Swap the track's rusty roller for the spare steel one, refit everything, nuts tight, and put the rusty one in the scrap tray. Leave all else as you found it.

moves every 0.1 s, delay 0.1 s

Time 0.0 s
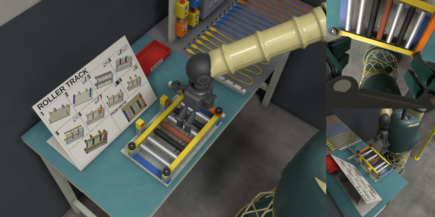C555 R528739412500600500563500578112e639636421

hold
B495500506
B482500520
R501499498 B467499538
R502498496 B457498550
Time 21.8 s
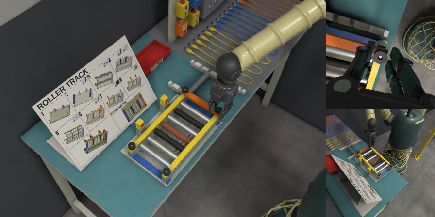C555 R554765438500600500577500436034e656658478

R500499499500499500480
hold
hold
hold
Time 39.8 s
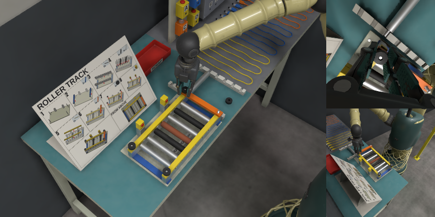C555 R523766462500600500600500491023e636687499

R500499500500446500500e499521516
R500499500500447500500
R500499500500447500500e498519512
R500499500500447500500
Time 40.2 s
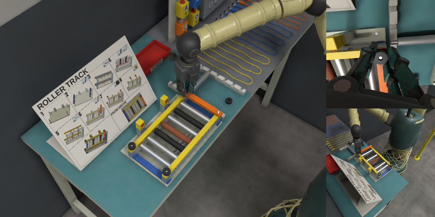C555 R523766462500600500575500566023e635695505

R500499500500448500500e498518510
R500499500500448500500
R500499500500448500500e497517509
R500499500500447500500
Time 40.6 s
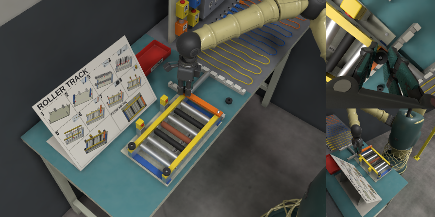C555 R523766462500600500505500600023e634703509

R500499500500447500500e497516507
R500500500500448500500
R500500500500448500500e497515506
R500500500501447500500
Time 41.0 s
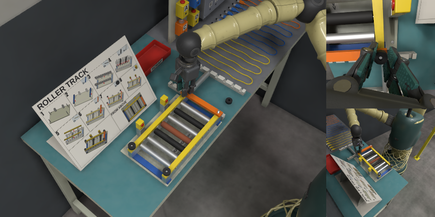C555 R523766462500600500432500574023e633709512

R500500500501447500500e498514506
R500500500500447500500
R500500500500447501500e498514505
R500500500500448501500
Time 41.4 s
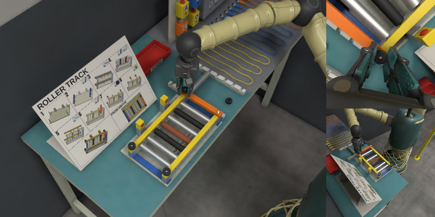C555 R523766462500600500400500502023e631715514

R501500500500448501500e498513504
R501500500500447501500
R501500500500447501500e498513504
R500500500500448501500
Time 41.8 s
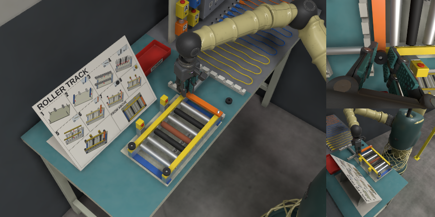C555 R523766462500600500428500430023e630720516

R500500500500448500500e497512503
R501500500500447500500
R501500501500449501515e499511503
R501500501500467501511
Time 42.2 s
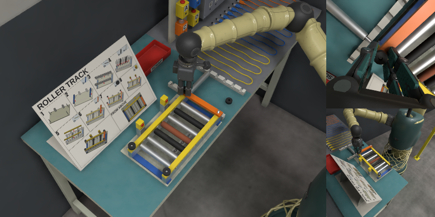C555 R523766462500600500499500400023e629725517

R501500501500488500500
R500499498
R499500498500503500500
R499500499500520500500
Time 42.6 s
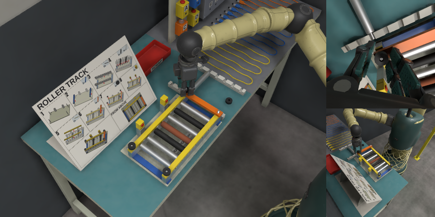C555 R523765462500600500519500402034e629725517

R500500500500540500500e500493498
R500499499500550500500
R500500499500553500500e503490498
R500499499500553500500
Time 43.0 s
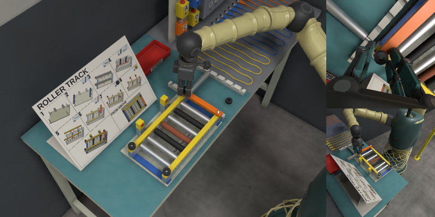C555 R523766462500600500460500408034e630721516

R500499499500553500500e504490498
R500499499500553500500
R500500500500552500500e503489497
R500499500500552500500
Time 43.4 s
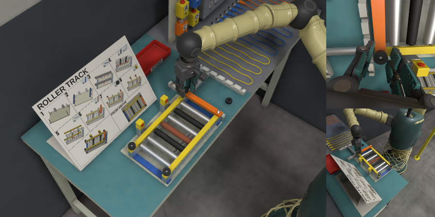C555 R523766462500600500406500465034e631716515

R500500500500553500500e503489497
R500499499500553500500
R500500499500552500500e503488496
R500499500500552500500
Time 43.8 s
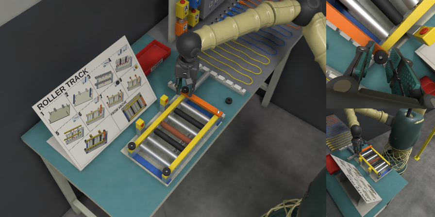C555 R523766462500600500410500543034e632711513

R500499500500552500500e503487495
R500499499500553500500
R500500499500553500500e503487494
R500499499500552500500
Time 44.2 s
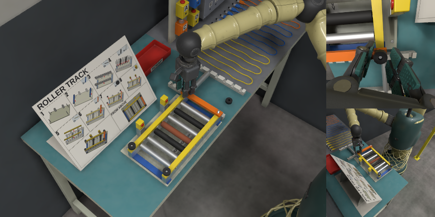C555 R523766462500600500467500594034e633704510

R500499500500552500500e503485493
R500499500500553500500
R500500499500553500500e503484492
R500499499500552500500
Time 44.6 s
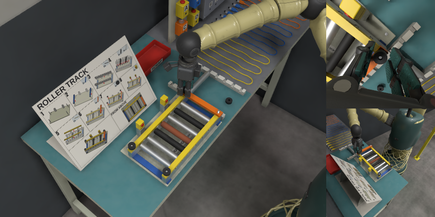C555 R523766462500600500545500589034e634697506

R500499500500552500500e503484490
R500499500500552500500
R500500499500553500500e502482488
R500499499500555500500
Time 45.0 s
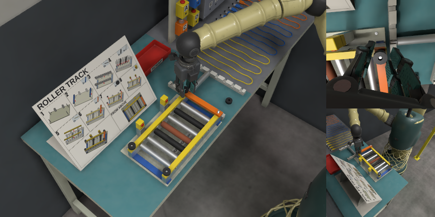C555 R523766462500600500595500531034e635689501

R500500500500555500500e502479485
R500499499500555500500e502480484
R500499499500555500500e501479482
R500499499500553500500
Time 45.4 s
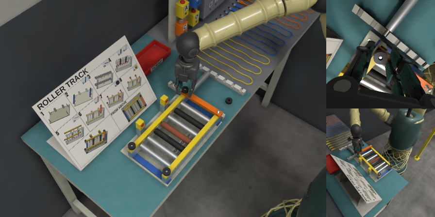C555 R523766462500600500587499450034e636680494

R500499500500536501500e501485486
R500499500500515500500
R500500501500503500500
hold
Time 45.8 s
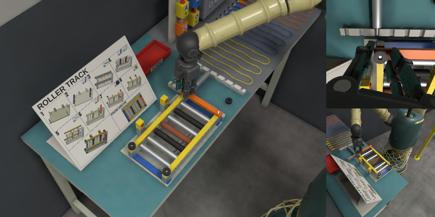C555 R523766463500600500557500418034e636676490

R500499498500499500480
hold
hold
hold
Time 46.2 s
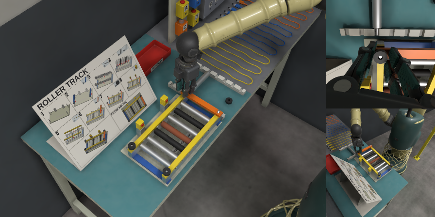C555 R523765462500600500558500418024e636676490

R500500499500499500500
R500500499500481500500e500508509
R500500500500459500500e500518517
R500500500500447500500e500522520
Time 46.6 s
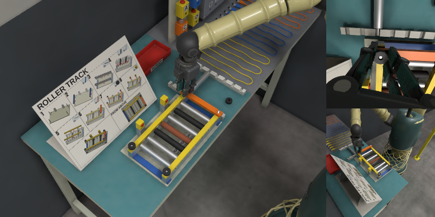C555 R523765462500600500573500432023e636680493

R500500500500445500500e500523520
R500500500500445500500e499523519
R500500500500445500500
R500500500500445501500e499521515
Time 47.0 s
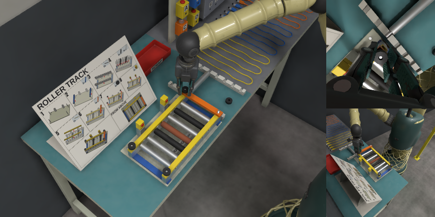C555 R523765462500600500600500507023e635689501

R500500500500446501500
R500500500500447500500e498521513
R500501500500448500500
R500501500500448500500e498518510
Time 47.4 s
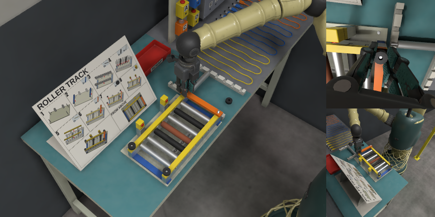C555 R523765462500600500563500578023e635697506

R500501500500448500500
R500501500500447500500e498518509
R500501500500447500500
R500501500500448500500e498516508
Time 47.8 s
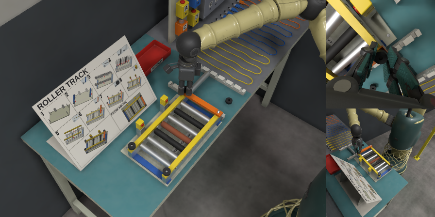C555 R523765462500600500489500599023e634704510

R500501500500448500500e498517508
R500501500500447500500
R500501500500447500500e498514506
R500501500500447500500e498516507
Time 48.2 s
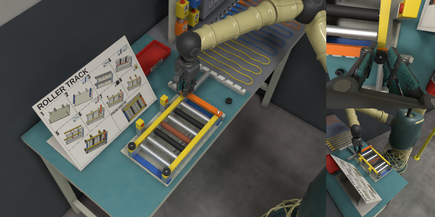C555 R523765462500600500421500562023e632711512

R500501500500448500500
R500501500500448500500e498514505
R500501500500447500500
R501501500500447500500e498514505
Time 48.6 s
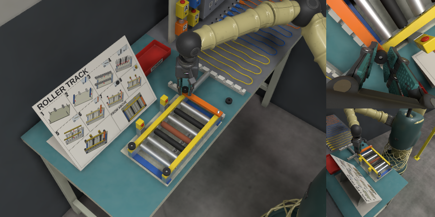C555 R523765462500600500401500487023e631716514

R501501500500448500500
R501501500500448500500e498513504
R500501500500447500500
R500501500500447500500e498513504
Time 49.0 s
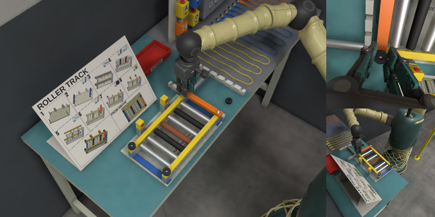C555 R523765462500600500440500420023e630721516

R501501500500447500500
R501501501500448500515e498512503
R501501501500463500510
hold
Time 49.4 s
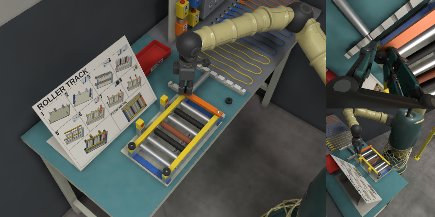C555 R523765462500600500512500401038e629726517

R499499498500497500500
R499499498500500500500
R500500499500516500500
R501500500500538500500e502494499
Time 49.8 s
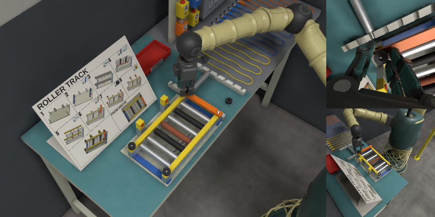C555 R523765462500600500516500401033e629725517

R500499499500549500500
R499500499500552500500e503490498
R500499499500553500500
R500499500500553500500e504490498
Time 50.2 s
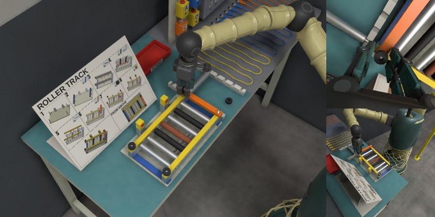C555 R523765462500600500446500416033e630720516

R500499500500552500500
R500500500500552500500e503490497
R500499499500553500500
R500500499500553500500e503489497
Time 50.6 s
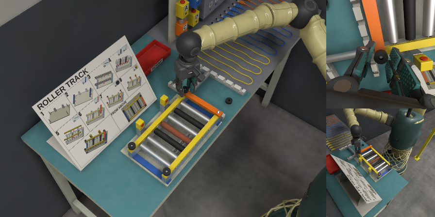C555 R523765462500600500402500480033e631715514

R500499500500552500500
R500500500500552500500e503488496
R500499500500553500500
R500500499500553500500e503487495
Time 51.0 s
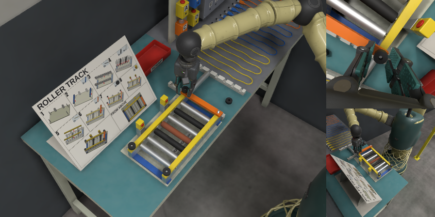C555 R523765462500600500417500556033e633710512

R500499499500552500500
R500500499500552500500e502487494
R500499499500552500500
R500499500500552500500e503486494
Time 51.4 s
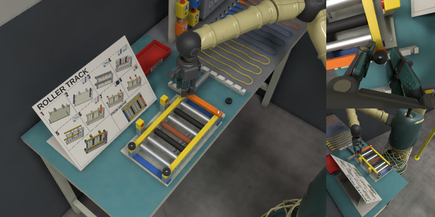C555 R523765462500600500482500598033e634703509

R500499500500553500500
R500500500500553500500e502484492
R500499499500552500500
R500499499500552500500e502484490
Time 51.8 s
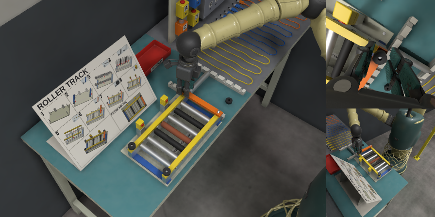C555 R523765462500600500558500581033e635696506

R500499499500553500500
R500499499500553500500e502482488
R500499499500554500500
R500500500500555500500e502480486
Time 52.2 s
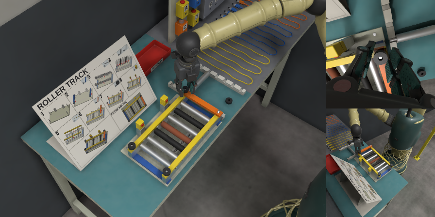C555 R523765462500600500599500515033e635688500

R500499500500555500500e502480485
R500499499500555500500e501479483
R500499499500555500500
R500499499500541500500e501483484
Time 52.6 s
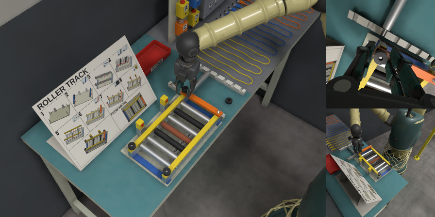C555 R523765462500600500577500436033e636678492

R500499500500518501500
hold
R500500501500500500500
R500499499500500500480
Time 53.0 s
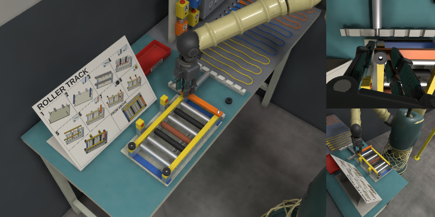C555 R523765463500600500558500418033e636677491

hold
R500500500
hold
hold
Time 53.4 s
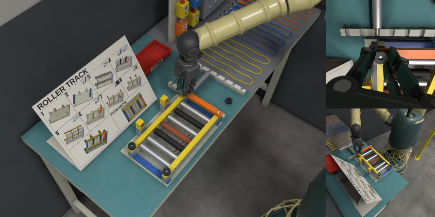C555 R523765462500600500558500418023e636677491

R500500499501485500500
R500500500501463500500e499516514
R500500500500449500500
R500500500500445500500e499523520
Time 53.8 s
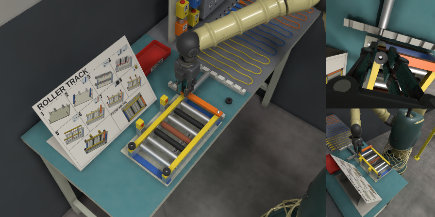C555 R523765462500600500588500453023e636682495

R500500500500444500500e498524520
R500500500500444500500e498523517
R500500500500445500500e498522515
R500500500500446500500
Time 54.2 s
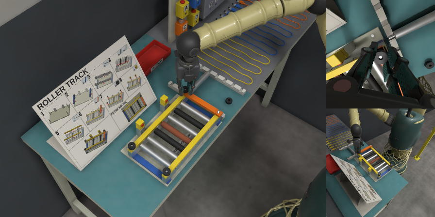C555 R523765462500600500594500534023e635692503

R500500500500447500500e498519512
R500500500500448500500
R500500500500448500500e498518510
R500500500501447500500e498519510
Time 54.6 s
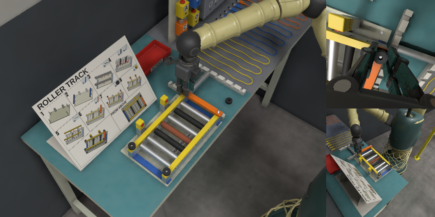C555 R523765462500600500542500591023e634699507

R500500500500447500500
R500500500500448500500e498516508
R500500500501448501500
R500500500500447501500e498515507
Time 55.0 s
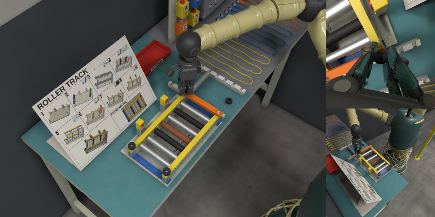C555 R523765462500600500464500593023e633706511

R500500500500447500500
R500500500500447500500e497515506
R500500500500448500500
R500500500500448500500e497514505
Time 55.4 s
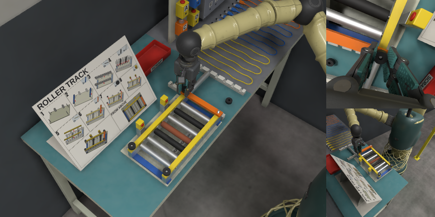C555 R523765462500600500408501540023e632712513

R500501500500447501500
R500501500500447500500e498514505
R501501500500448500500
R501501500500448501500e498513504
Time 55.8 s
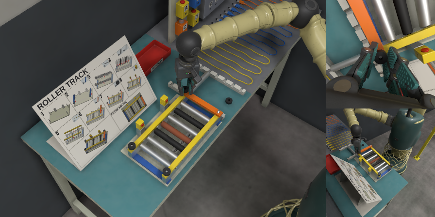C555 R523765462500600500407500462023e631718515

R501501500500447500500
R501501500500447500500e496513503
R501501500500447500500
R501501500500447500500e498512503
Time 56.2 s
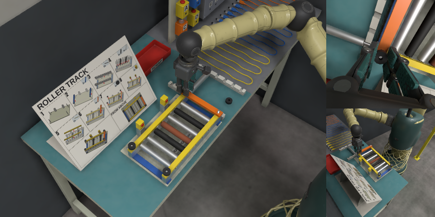C555 R523765462500600500463500407023e630723516

R501501500500448500500
R501501500500460500515e498509502
R501501501500480500511
hold
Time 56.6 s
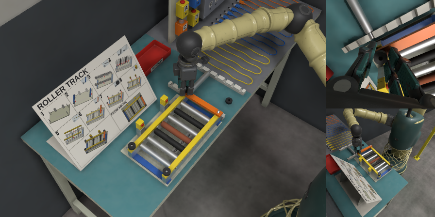C555 R523765463500600500519500402036e629726517

hold
R499499498500512500500
R499499499500533500500e501495499
R500499499500548500500
